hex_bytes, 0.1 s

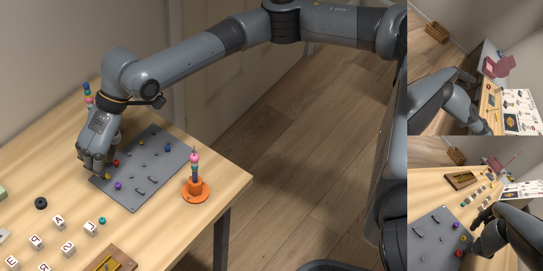R -211 1045 778, -9 99 6, -49 1 -87, 13, tips 17 25 124, 25 66 125, 6 44 75, -13 40 66. L 48 756 215, -85 27 46, 34 -39 86, 96, tips 17 13 122, 29 -106 123, 6 -107 125, -18 -107 121. Base. Camera 1099, 0 77 63, 100 0 0

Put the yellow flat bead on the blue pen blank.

7FF80180B7F97EF788E25800800800800800800800800800800800800800800800800800800000800800800800800800800800800800800800800800800
